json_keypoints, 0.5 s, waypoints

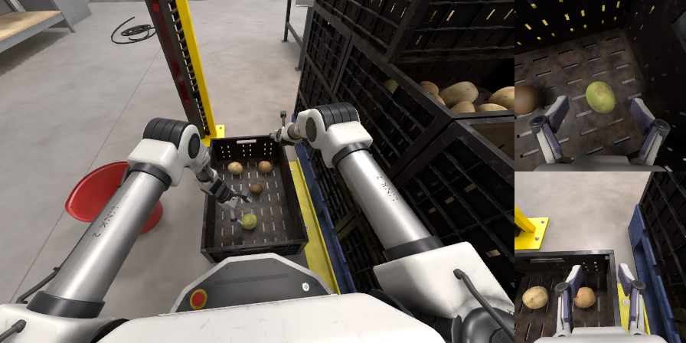R 834 -183 249, 76 0 -65, 0 -100 0, 60. L 483 13 126, -20 -54 -82, -94 35 0, 96. Camera 129 -7 878, 61 -6 -79, -9 -100 0
{"right": {"points": [742.0, -183.0, 326.1, 833.5, -143.1, 248.4, 833.8, -222.9, 248.7]}, "left": {"points": [507.0, 77.8, 223.5, 428.3, 32.7, 125.8, 537.2, -7.4, 125.4]}}

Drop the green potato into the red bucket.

{"right": {"points": [742.1, -183.1, 325.8, 833.6, -143.2, 248.2, 833.8, -223.0, 248.5]}, "left": {"points": [495.4, 50.8, 135.1, 419.4, 12.5, 32.6, 528.3, -27.4, 32.4]}}
